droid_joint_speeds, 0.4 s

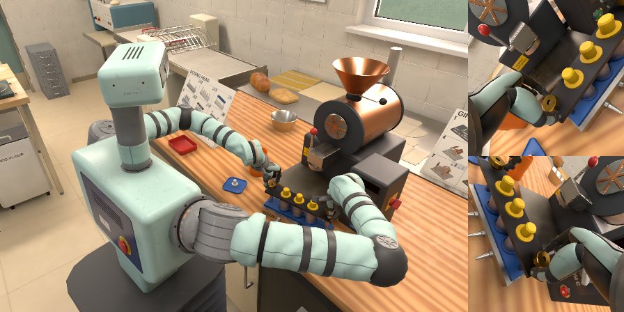R joints 59 72 -66 104 87 -50 29, 502 -251 126, -1 -1 -100, 83 55 -2, 20, tips 14 17 104, 12 63 105, 6 37 54. L joints 80 27 -80 99 72 -95 116, 475 -31 127, -1 1 -100, -99 10 1, 19, tips 14 -18 104, 14 -62 105, 6 -37 55. Torso joints 347. Base. Camera -247 -559 870, 58 58 -57, 70 -71 -1

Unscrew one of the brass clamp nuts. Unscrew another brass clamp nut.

[0.13, -0.31, -0.08, 0.28, -0.64, -1.59, 3.18, 0.74, -0.003, -0.002, 0.000, 0.000, 0.000, 0.000, -0.002, -0.001, 0.015, -0.14, 0.34, 0.13, -0.16, 0.43, 1.52, -3.05, 0.75, -0.003, 0.002, 0.000, -0.003, 0.000, 0.000, 0.000, 0.000, 0.004, 0.000, 0.000, 0.000, 0.000]
